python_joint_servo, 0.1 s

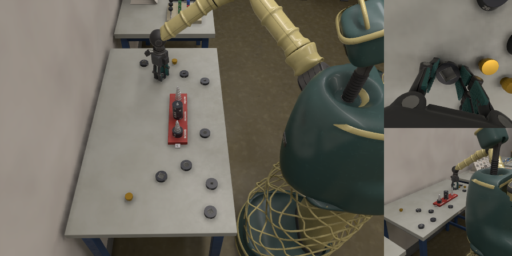R joints 130 46 17 87 -54 -55 43, 777 -534 19, 0 0 -100, -51 -86 0, 48. Torso joints 614. Base. Camera 509 769 1153, 5 -64 -77, -100 -8 1
arm.servo_j([2.265, 0.802, 0.297, 1.522, -0.949, -0.957, 0.744])
arm.gripper.move(0.048)
torso.move(0.614)
base.move(0.000, 0.000, 0.000)

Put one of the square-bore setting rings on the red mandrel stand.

arm.servo_j([2.288, 0.802, 0.294, 1.537, -0.949, -0.968, 0.734])
arm.gripper.move(0.038)
